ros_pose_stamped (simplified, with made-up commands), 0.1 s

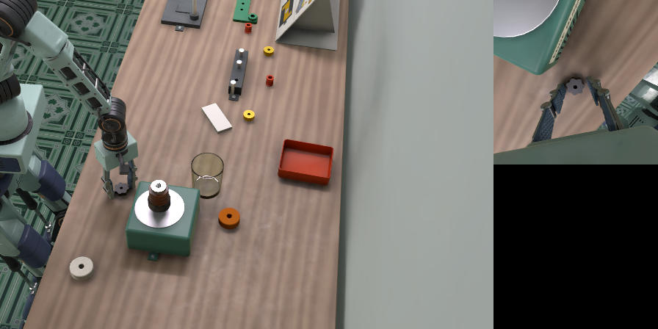R 350 -100 917, 0 0 -100, -79 -62 0, 52. Base. Camera 617 -1240 2388, 4 65 -76, 100 2 7
pose: {position: {x: 0.3496, y: -0.1001, z: 0.9167}, orientation: {x: -0.900, y: 0.437, z: 0.000, w: 0.001}}
gripper: {position: 0.0525}
base: {forward: 0.0000, left: 0.0000, turn_left: 0.000}

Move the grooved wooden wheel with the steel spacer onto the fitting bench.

pose: {position: {x: 0.3502, y: -0.1007, z: 0.9455}, orientation: {x: -0.899, y: 0.439, z: -0.008, w: -0.003}}
gripper: {position: 0.0664}
base: {forward: 0.0001, left: 0.0000, turn_left: 0.000}
